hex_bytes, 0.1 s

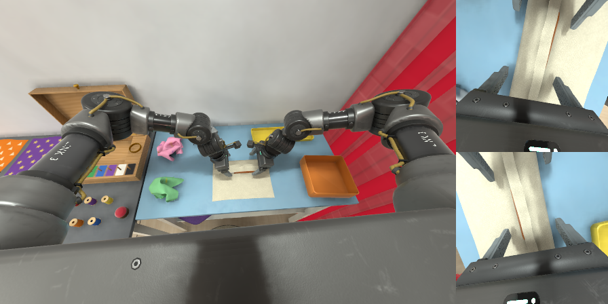R 121 635 348, -34 94 8, -5 -11 99, 92. L 3 636 341, 32 94 12, 7 10 -99, 92. Base. Head -5 57. Camera 688, 0 84 54, 100 0 0

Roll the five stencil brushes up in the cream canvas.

81281C81C86981681E2988117E38187AD8317EB294800800800800800
